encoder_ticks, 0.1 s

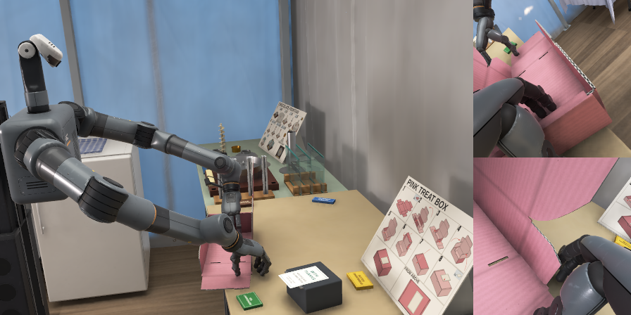R joints 52 63 -85 92 49 -20 56, 620 -204 804, -5 23 -97, 97 25 1, 48, tips 17 14 124, 26 79 125, 6 79 125, -15 79 121. L joints 59 37 -68 66 105 -61 -72, 604 100 801, 2 6 -100, 14 99 6, 71, tips 17 -4 124, 28 -90 125, 6 -92 125, -16 -90 121. Torso joints 681. Base. Camera 432 -1597 1562, 12 95 -28, 99 -14 -6
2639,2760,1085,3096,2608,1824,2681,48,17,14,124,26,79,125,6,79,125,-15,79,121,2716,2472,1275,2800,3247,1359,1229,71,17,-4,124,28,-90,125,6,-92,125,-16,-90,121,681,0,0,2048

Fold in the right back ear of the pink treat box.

2557,2779,1149,3174,2449,1789,2748,48,17,14,123,27,79,125,6,79,125,-16,79,121,2717,2460,1260,2778,3232,1354,1231,56,17,-5,124,28,-89,125,6,-83,126,-16,-91,121,681,0,0,2048
